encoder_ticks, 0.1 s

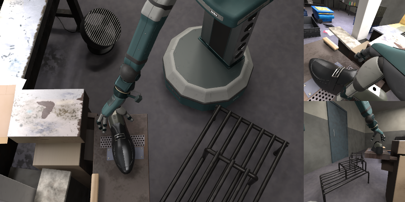R joints -15 55 83 -3 39, 746 215 810, 13 43 -89, 96 -27 1, 96, tips 15 -12 123, 21 105 124, 4 106 125. Torso joints 579. Camera 857 687 2092, -20 -33 -92, -79 61 -5
1880,2673,2991,2018,2497,96,15,-12,123,21,105,124,4,106,125,579

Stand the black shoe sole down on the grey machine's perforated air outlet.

1881,2603,3042,2039,2496,96,15,-12,123,21,105,124,4,106,125,579
